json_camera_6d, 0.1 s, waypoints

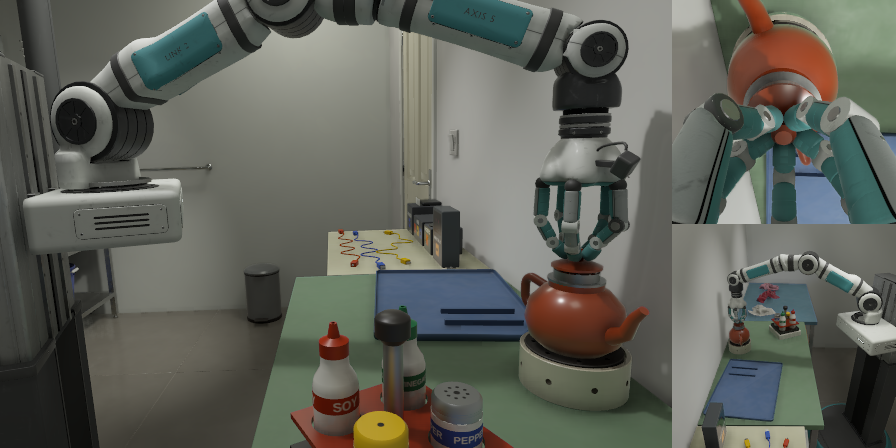R 327 34 614, 3 98 17, -55 -12 83, 13, tips 0 -15 145, 14 -5 145, 9 11 146, -9 12 145, -14 -5 146. Base. Camera 348, -4 -98 -17
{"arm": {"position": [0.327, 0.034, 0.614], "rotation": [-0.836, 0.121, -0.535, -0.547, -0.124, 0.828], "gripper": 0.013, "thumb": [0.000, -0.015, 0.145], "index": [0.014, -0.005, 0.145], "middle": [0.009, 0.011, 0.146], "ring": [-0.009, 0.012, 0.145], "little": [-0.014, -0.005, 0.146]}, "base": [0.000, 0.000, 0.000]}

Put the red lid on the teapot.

{"arm": {"position": [0.328, 0.038, 0.612], "rotation": [-0.833, 0.126, -0.539, -0.552, -0.130, 0.823], "gripper": 0.000, "thumb": [0.000, -0.008, 0.141], "index": [0.002, -0.001, 0.139], "middle": [0.001, 0.001, 0.138], "ring": [-0.003, 0.004, 0.141], "little": [-0.001, -0.001, 0.138]}, "base": [0.001, -0.001, 0.000]}
